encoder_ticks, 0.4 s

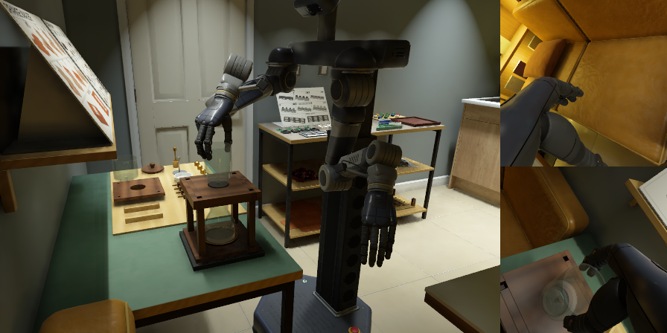R joints -17 76 -54 70 36 -90 41, 502 190 289, -1 1 -100, 88 48 0, 67, tips 15 5 124, 24 87 126, 6 87 125, -10 43 56, -22 42 51. L joints 84 -6 -8 123 17 -84 -27, 223 482 86, 0 0 -100, -70 -72 0, 96, tips 15 12 123, 21 -106 124, 4 -106 125, -13 -107 122, -28 -104 102. Torso joints 615. Base. Camera 810 1046 547, -41 -86 -32, -90 43 0
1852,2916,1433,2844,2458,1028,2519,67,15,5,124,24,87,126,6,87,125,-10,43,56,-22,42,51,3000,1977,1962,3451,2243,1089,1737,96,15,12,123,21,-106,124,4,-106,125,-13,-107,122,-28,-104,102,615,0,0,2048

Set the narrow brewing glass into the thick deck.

1857,2892,1424,2851,2445,1045,2523,52,16,27,123,23,76,125,6,76,124,-10,44,56,-21,41,52,3001,1977,1962,3451,2243,1089,1737,96,15,12,123,21,-106,124,4,-106,125,-13,-107,122,-28,-104,102,615,0,0,2048
